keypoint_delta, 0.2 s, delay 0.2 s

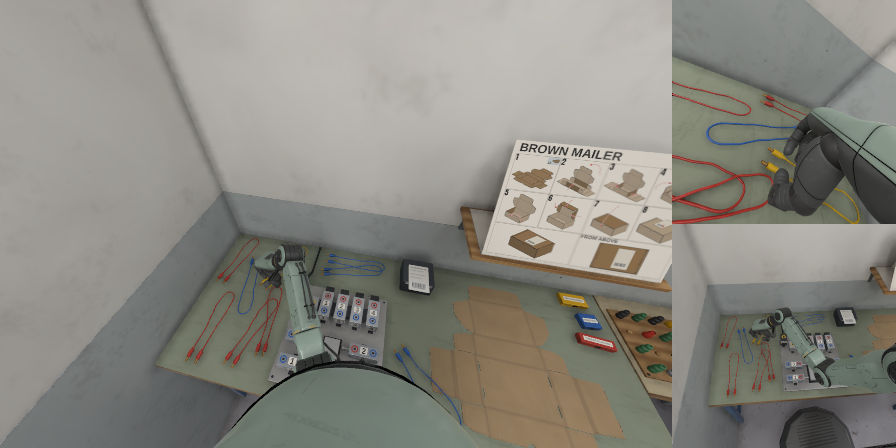R -262 831 497, -5 100 -5, -79 -1 61, 14, tips 22 31 128, 24 77 130, 8 52 89, -13 48 79. Base. Head 7 46. Camera 893, 0 72 70, 100 0 0

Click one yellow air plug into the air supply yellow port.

R497505500494498496501499490t500502500i499502501m500500501r500500501
